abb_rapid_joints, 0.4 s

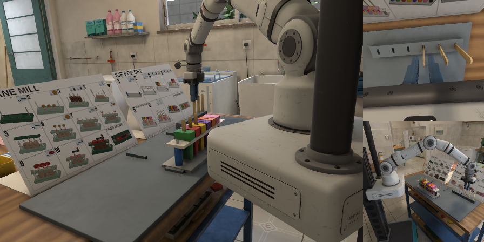R joints 13 58 66 1 55 -42, 735 -153 941, 3 1 -100, 47 -88 0, 17. Torso joints 589. Base. Camera -287 516 1171, 83 -49 -26, -52 -86 -5
MoveAbsJ [13.1,57.8,66.2,1.3,54.6,-42.1], vmax, fine, tool0;
g_MoveTo 16.9;
Set_torso [588.5];
Set_base [0.0,0.0,0.0];

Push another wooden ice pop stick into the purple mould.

MoveAbsJ [13.1,58.4,66.1,1.2,53.9,-42.0], vmax, fine, tool0;
